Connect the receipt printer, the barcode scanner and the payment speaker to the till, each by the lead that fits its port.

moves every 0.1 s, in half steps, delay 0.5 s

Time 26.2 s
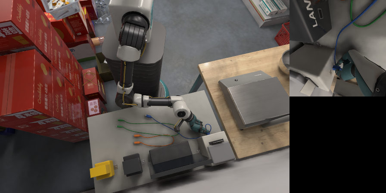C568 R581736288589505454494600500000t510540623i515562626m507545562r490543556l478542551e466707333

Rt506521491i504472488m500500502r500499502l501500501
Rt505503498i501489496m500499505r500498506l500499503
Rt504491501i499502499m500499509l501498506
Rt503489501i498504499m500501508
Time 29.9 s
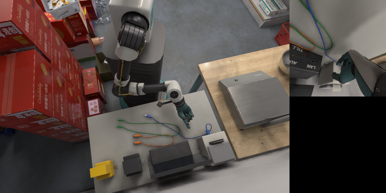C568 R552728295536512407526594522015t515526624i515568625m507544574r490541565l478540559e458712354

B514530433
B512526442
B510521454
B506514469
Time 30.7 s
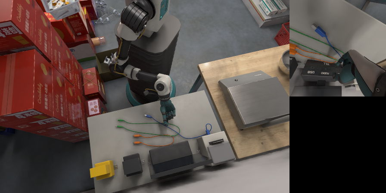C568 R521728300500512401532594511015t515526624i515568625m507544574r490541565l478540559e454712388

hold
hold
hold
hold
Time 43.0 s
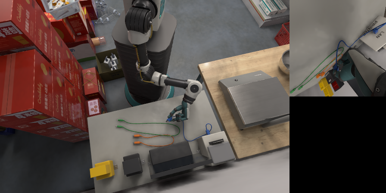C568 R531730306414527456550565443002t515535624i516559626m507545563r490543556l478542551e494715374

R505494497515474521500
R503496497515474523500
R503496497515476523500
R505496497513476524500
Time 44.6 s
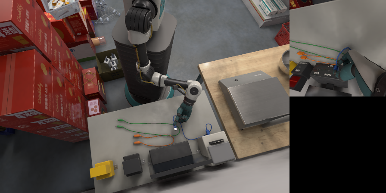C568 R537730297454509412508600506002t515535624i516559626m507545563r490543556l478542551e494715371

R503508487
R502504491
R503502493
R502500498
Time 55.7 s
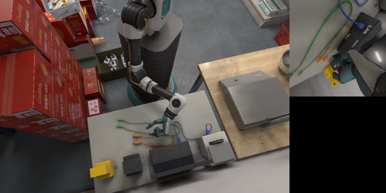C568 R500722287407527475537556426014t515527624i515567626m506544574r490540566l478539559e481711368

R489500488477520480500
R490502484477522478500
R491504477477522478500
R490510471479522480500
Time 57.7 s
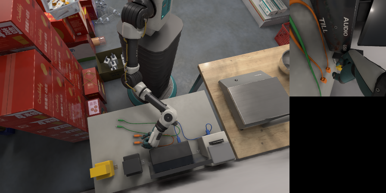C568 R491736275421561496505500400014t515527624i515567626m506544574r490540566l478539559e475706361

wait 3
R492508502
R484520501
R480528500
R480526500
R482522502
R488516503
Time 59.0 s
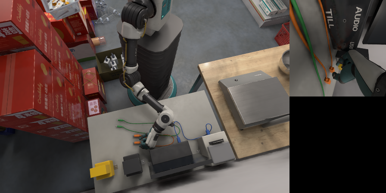C568 R486742274421561496505500400014t515527624i515567626m506544574r490540566l478539559e471707362

Rt500504500i500495500
hold
Rt500504500i500494500
Rt500504500i500494500
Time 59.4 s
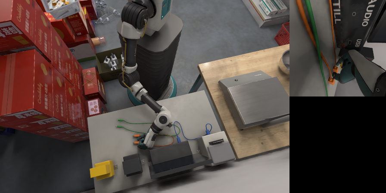C568 R484745274421561496505500400014t515527624i515567626m506544574r490540566l478539559e471707363

Ri501494500
Rt500504500i501494500
Rt500504500i500497500
Rt500504499i500494498
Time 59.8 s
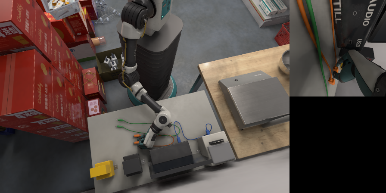C568 R484745274421561496505500400007t515531624i516562626m506544574r490540566l478539559e471707363

Rt501509497i502489496m500500497r500500498l501500498
Rt502514495i503485494r500500497
R500494502m500500497l501501497
R502486502t501515495i502485494m500500497r500500497
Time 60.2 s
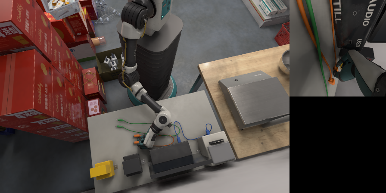C568 R484745274421561496505500400002t515533625i516557626m506544574r490540566l478539559e471707363

R505474503m500500497r500500497l501500498
R511462502m500500497l500500498
R513456503m500500497r500501497l500500498
R513456501
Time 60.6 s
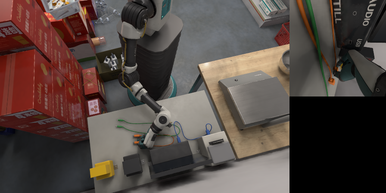C568 R484745274421561496505500400001t515534624i517556626m506544571r490540563l479539557e471707362

R511462502t502514496m500500497r500501497l500501498
R507474503
hold
R500496502t502515495m500501498r500501498l500501498
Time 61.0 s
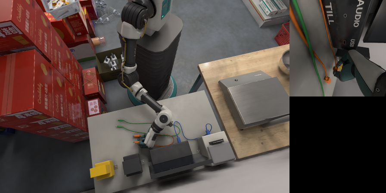C568 R485740274421561496506500400001t515534624i516556626m506544568r490540560l479540555e470706362

hold
R503496503500498502500t503518494i503483493r500501499l500501499
R504496509506490509500t503523491i504477490
R508494517512480516500t504524490
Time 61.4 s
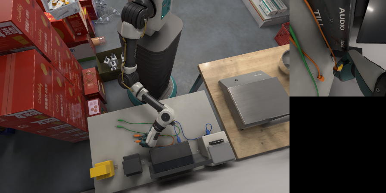C568 R487734275421561496505500400001t515534624i516556626m506544564r490542557l478541552e470705360

R509494523517474521500i504476489
R511494522517474523500
R511496522518474525500i503475488
R510494520517474523500
R510494518519474523500
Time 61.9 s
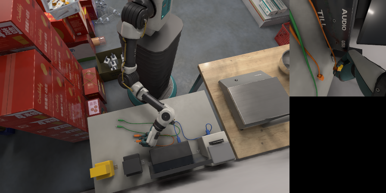C568 R488733276418557493512505401000t515535624i517556626m506545563r490542556l478542551e470706361

R510494518519476523500
R510494516517476523500
R510494516518474525500
R510494516518474525500
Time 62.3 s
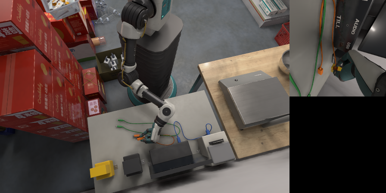C568 R490732280412544483529521406000t515535624i517556626m506545563r490542556l478542551e469708365

R510494516520476524500
R511494514517476523500
R511494514517476523500
R509494514518476525500
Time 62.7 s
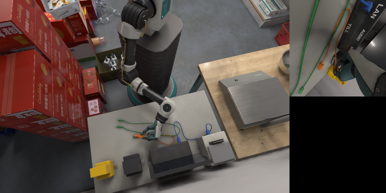C568 R491731282410533473539536415000t515535624i517556626m506545563r490542556l478542551e469709368

R509494514518476525500
R509494514518476525500
R509494514518476525500
R509496512518476525500
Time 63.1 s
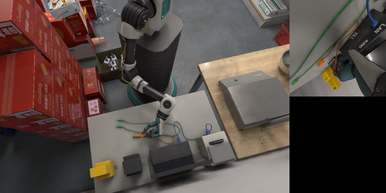C568 R493730285411521459545556431000t515535624i517556626m506545563r490542556l478542551e468711372

R511496512518476525500
R511494512518476525500
R509494512518476525500t505523491
R508496510518474525500
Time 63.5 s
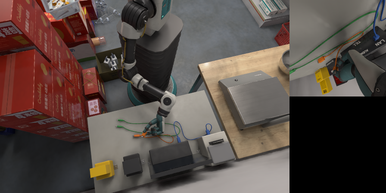C568 R495729287417511445545572447000t515535624i517556626m506545563r490542556l478542551e468712375

R510496510518474525500
R510496508518476525500
R510498508516476525500
R511500504516476525500
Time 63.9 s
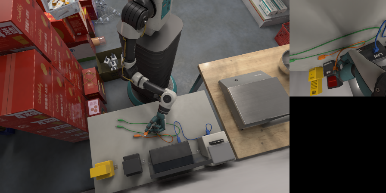C568 R497728289426505433538585464000t515535624i517556626m506545563r490542556l478542551e468713378

R512502499516476525500
R514504491516476525500
R515512483514476526500
R517520472510482520500
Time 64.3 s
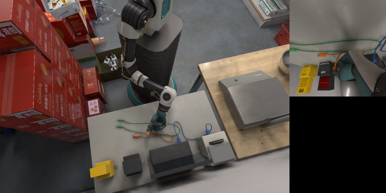C568 R500728290439502421527594481000t516535624i517556626m506545563r490542556l478542551e467714380

R517524464507488513500
R514520462503494505500
R508516470
R506512478
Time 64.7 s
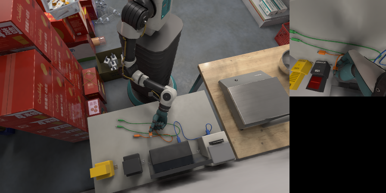C568 R503730287454501411511599495000t516535624i517556626m506545563r490542556l478542551e469714380

R505508485
R504504489
R503502493
R502500498
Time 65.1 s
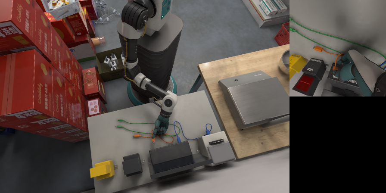C568 R506735280459501409505600499000t516535624i517556626m506545563r490542556l478542551e473713376

hold
hold
R503498497505500497500
R507498492509500496500
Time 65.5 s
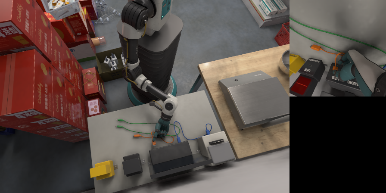C568 R506737277459501409505600499000t516535624i517556626m506545563r490542556l478542551e474713375

R507498492507500496500
R503500497
R502498500502500500500
hold
hold
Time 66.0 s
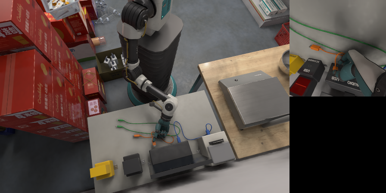C568 R507737276459504409506600501000t516535624i517556626m506545563r490542556l478542551e475712373

hold
hold
R500498500
R501498496
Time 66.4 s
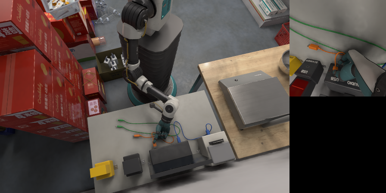C568 R507737275459507409507600504000t516535624i517556626m506545563r490542556l478542551e475712372

R503496493
R503496493
R505496495
R505494493
R504494491
R504494491
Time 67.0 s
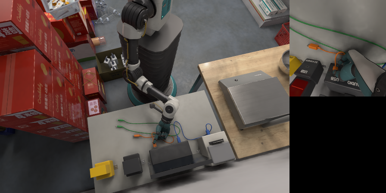C568 R507737274459507409507600504000t516535624i517556626m506545563r490542556l478542551e476712372

hold
hold
hold
R504494491t504530486i506468483
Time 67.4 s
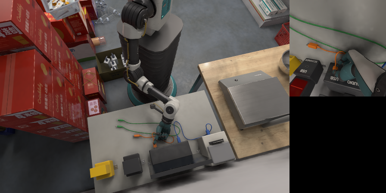C568 R508737274458507409507600505000t517535624i517556626m506545563r490542556l478542551e477712371

R505492487t504532485i506466481
R505490485t504533484
R506490482
R508490480
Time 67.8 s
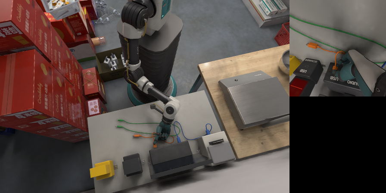C568 R508737274458507409507600505000t518535624i517556626m506545563r490542556l478542551e477712371

R508490478t501532484i507466480
hold
hold
R507488476495498505500
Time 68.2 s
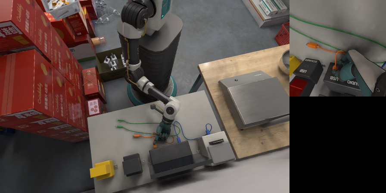C568 R508738273458508410507600505000t518536624i517556626m506545563r490542556l478542551e478712370

R507488474494498509500
hold
R507486476497496503500
R505486476
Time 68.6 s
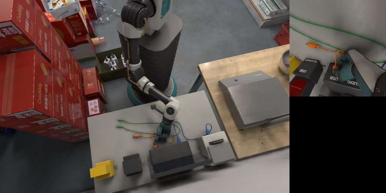C568 R508738273458508410507600505000t519537623i516556626m506545563r490542556l478542551e478712370

hold
hold
R505484474495498503500
R502484471495498505500
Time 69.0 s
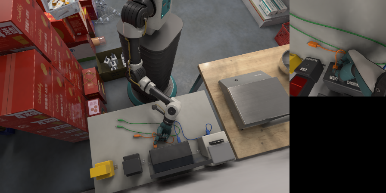C568 R508738273457505410503600504000t520538623i516558626m506545563r490542556l478542551e480712370

hold
R502484473
hold
hold
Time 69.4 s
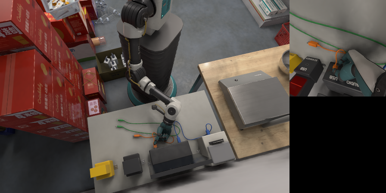C568 R508737273458505410502600504000t520539622i516558626m506545563r490542556l478542551e481712370

R500484473
R499482476
hold
R499484478494498501500
hold
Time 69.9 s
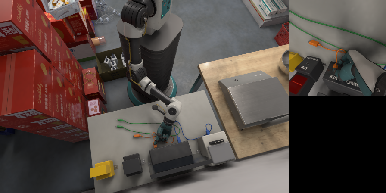C568 R508737272457504410500600504000t520539622i516559626m506545563r490542556l478542551e481712370

hold
R499486488
R495488497t499522491i505470487
R495488497t500508498i502489497
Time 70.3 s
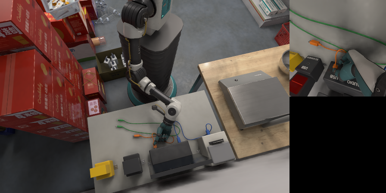C568 R508737272457504410500600504000t520539622i516559626m506545563r490542556l478542551e481712370

Rt501499500i500501500
Rt501498499i499503499
Rt501496499i499504499
Rt498493501i499505499m500498503r500500503l501498503
